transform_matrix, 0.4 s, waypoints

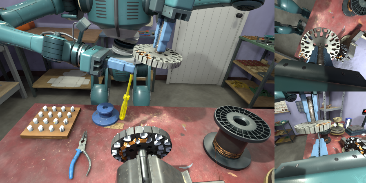R 447 67 259, 9 98 -19, 99 -8 10, 3. L 434 143 320, -2 -14 -99, 95 31 -6, 17. Base. Camera 844 77 432, -85 3 -53, 0 100 4
right matrix: -0.086 0.992 0.095 0.447 0.195 -0.076 0.978 0.067 0.977 0.102 -0.187 0.259; gripper: 0.003
left matrix: -0.319 0.948 -0.020 0.434 0.940 0.313 -0.139 0.143 -0.126 -0.063 -0.990 0.320; gripper: 0.017
base: 0.000 0.000 0.000

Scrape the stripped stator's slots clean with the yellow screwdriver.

right matrix: -0.029 0.995 0.094 0.447 0.287 -0.082 0.954 0.070 0.957 0.055 -0.284 0.262; gripper: 0.000
left matrix: -0.357 0.934 -0.012 0.434 0.925 0.352 -0.141 0.144 -0.127 -0.061 -0.990 0.325; gripper: 0.000
